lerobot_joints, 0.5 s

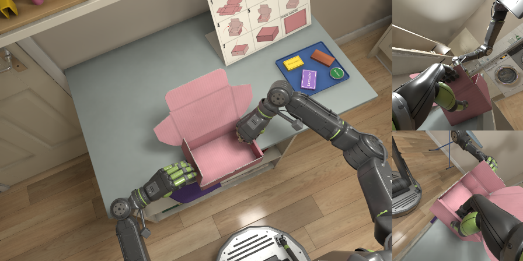R joints 54 29 -46 79 88 -90 -66, 491 -118 911, 1 1 -100, -23 97 0, 3, tips 17 32 124, 21 51 126, 3 48 123, -12 45 120, -27 49 109. L joints 19 28 -8 83 121 -81 -82, 449 135 949, 8 -83 -55, -4 55 -84, 65, tips 15 -7 124, 21 -88 125, 4 -86 125, -13 -87 122, -27 -89 109. Torso joints 439. Base. Camera 215 115 1867, 38 -8 -92, -40 -91 -9
{"right_j1.pos": 54.2, "right_j2.pos": 29.1, "right_j3.pos": -46.0, "right_j4.pos": 78.9, "right_j5.pos": 88.4, "right_j6.pos": -89.8, "right_j7.pos": -66.3, "right_grip.pos": 3, "right_thumb_x.pos": 16.8, "right_thumb_y.pos": 32.0, "right_thumb_z.pos": 123.8, "right_index_x.pos": 20.9, "right_index_y.pos": 50.8, "right_index_z.pos": 125.8, "right_middle_x.pos": 3.3, "right_middle_y.pos": 48.2, "right_middle_z.pos": 122.6, "right_ring_x.pos": -12.3, "right_ring_y.pos": 45.3, "right_ring_z.pos": 120.4, "right_little_x.pos": -27.4, "right_little_y.pos": 49.1, "right_little_z.pos": 109.4, "left_j1.pos": 19.4, "left_j2.pos": 27.6, "left_j3.pos": -7.9, "left_j4.pos": 83.1, "left_j5.pos": 121.1, "left_j6.pos": -80.5, "left_j7.pos": -81.7, "left_grip.pos": 68, "left_thumb_x.pos": 15.1, "left_thumb_y.pos": -6.7, "left_thumb_z.pos": 124.3, "left_index_x.pos": 21.2, "left_index_y.pos": -87.5, "left_index_z.pos": 125.3, "left_middle_x.pos": 3.8, "left_middle_y.pos": -86.5, "left_middle_z.pos": 124.9, "left_ring_x.pos": -12.6, "left_ring_y.pos": -87.4, "left_ring_z.pos": 121.6, "left_little_x.pos": -27.1, "left_little_y.pos": -89.1, "left_little_z.pos": 109.2, "t1.pos": 439.5, "forward.pos": 0.0, "left.pos": 0.0, "turn_left.pos": 0.0}

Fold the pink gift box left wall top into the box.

{"right_j1.pos": 53.2, "right_j2.pos": 28.9, "right_j3.pos": -46.5, "right_j4.pos": 77.9, "right_j5.pos": 88.1, "right_j6.pos": -89.3, "right_j7.pos": -67.4, "right_grip.pos": 0, "right_thumb_x.pos": 21.4, "right_thumb_y.pos": 73.3, "right_thumb_z.pos": 101.8, "right_index_x.pos": 18.3, "right_index_y.pos": 24.1, "right_index_z.pos": 111.9, "right_middle_x.pos": 4.6, "right_middle_y.pos": 41.5, "right_middle_z.pos": 118.9, "right_ring_x.pos": -11.3, "right_ring_y.pos": 42.3, "right_ring_z.pos": 119.0, "right_little_x.pos": -27.6, "right_little_y.pos": 48.4, "right_little_z.pos": 109.5, "left_j1.pos": 18.5, "left_j2.pos": 28.1, "left_j3.pos": -11.4, "left_j4.pos": 91.3, "left_j5.pos": 110.4, "left_j6.pos": -69.0, "left_j7.pos": -74.1, "left_grip.pos": 70, "left_thumb_x.pos": 15.1, "left_thumb_y.pos": -5.7, "left_thumb_z.pos": 124.3, "left_index_x.pos": 20.2, "left_index_y.pos": -88.4, "left_index_z.pos": 125.3, "left_middle_x.pos": 4.3, "left_middle_y.pos": -86.7, "left_middle_z.pos": 125.1, "left_ring_x.pos": -12.6, "left_ring_y.pos": -88.4, "left_ring_z.pos": 121.6, "left_little_x.pos": -27.1, "left_little_y.pos": -89.2, "left_little_z.pos": 109.5, "t1.pos": 439.1, "forward.pos": 0.0, "left.pos": 0.0, "turn_left.pos": 0.0}
